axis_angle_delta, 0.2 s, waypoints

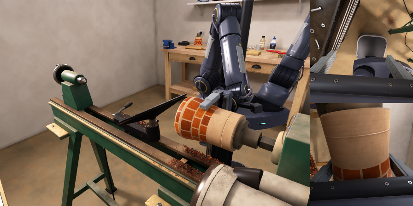R 562 -361 1099, 70 -71 -7, 5 -6 100, 110. L 376 193 1203, 0 0 -100, 0 -100 0, 110. Camera 1021 -511 1384, -91 3 -42, 6 100 -4

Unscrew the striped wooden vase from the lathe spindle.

right position: -0.4 -0.3 0.4; rotation: -0.73 -0.69 0.00 22.4; gripper: 9.8
left position: 0.0 0.0 0.0; rotation: 0.29 -0.86 -0.41 0.1
